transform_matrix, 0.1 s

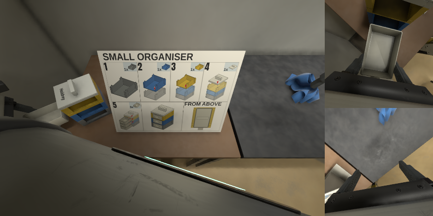R 446 -389 1068, 5 -1 -100, -22 -98 0, 110. L 143 501 930, 25 -24 -94, -67 -74 1, 77. Base. Head 17 60. Camera 103 20 1340, 47 15 -87, 30 -96 0
right matrix: 0.974 -0.222 0.050 0.446 -0.222 -0.975 -0.012 -0.389 0.051 0.000 -0.999 1.068; gripper: 0.110
left matrix: 0.700 -0.667 0.254 0.143 -0.624 -0.745 -0.237 0.501 0.347 0.008 -0.938 0.930; gripper: 0.077
base: 0.000 0.000 0.000
head: 0.300 1.051

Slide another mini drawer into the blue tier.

right matrix: 0.974 -0.222 0.050 0.446 -0.222 -0.975 -0.012 -0.389 0.051 0.000 -0.999 1.067
left matrix: 0.691 -0.675 0.259 0.151 -0.632 -0.738 -0.236 0.493 0.351 0.000 -0.936 0.928; gripper: 0.067
